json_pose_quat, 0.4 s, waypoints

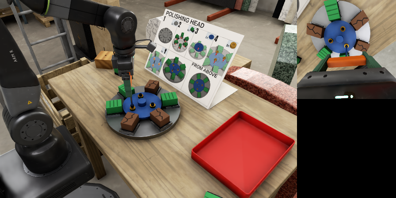R 395 -61 157, -1 0 -100, -59 -81 1, 95. Base. Camera 67 -642 631, 44 63 -64, 79 -61 -6
{"arm": {"position": [0.395, -0.061, 0.157], "rotation": [0.002, 0.950, -0.311, -0.002], "gripper": 0.095}, "base": [0.000, 0.000, 0.000]}

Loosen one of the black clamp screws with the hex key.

{"arm": {"position": [0.395, -0.061, 0.166], "rotation": [0.000, 0.987, -0.164, -0.002], "gripper": 0.085}}
